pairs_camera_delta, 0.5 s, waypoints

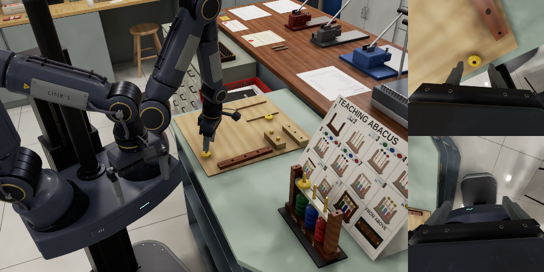R -141 116 864, 8 82 57, -77 41 -48, 110. L 18 27 1367, -7 79 61, -34 56 -76, 52. Base. Camera 1613, -9 -82 -57

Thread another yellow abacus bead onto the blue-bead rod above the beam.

R: rotation rx=+0.0 ry=+0.0 rz=-0.1 | L: position x=-12 y=+4 z=+13 rotation rx=+0.3 ry=-1.2 rz=-0.1 | base forward=+0 left=+0 turn_left=+0.0
